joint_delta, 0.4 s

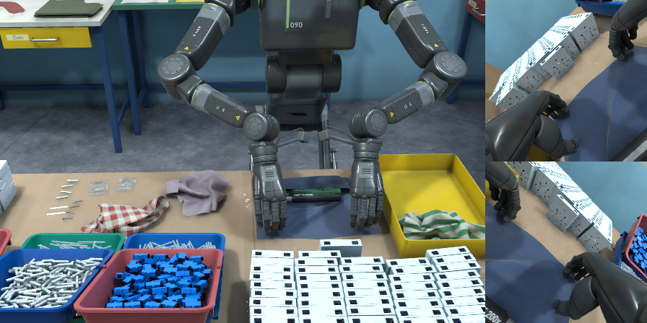R joints 57 31 -74 82 33 -56 52, 577 -133 23, 1 0 -100, 99 13 1, 51, tips 14 14 125, 21 80 125, 4 80 126, -13 81 122, -28 83 109. L joints 61 23 -79 79 31 -60 58, 574 63 25, 0 -1 -100, -99 14 0, 52, tips 15 -14 124, 21 -80 126, 4 -80 125, -12 -81 122, -28 -83 109. Torso joints 296. Base. Camera 1562 -225 808, -85 1 -53, 2 100 -1

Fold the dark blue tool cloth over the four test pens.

R493497500490494510501500t500500500i500500500m500500500r500500500l500500500 L494496499490491509501501r500500500l500501500 B500500500
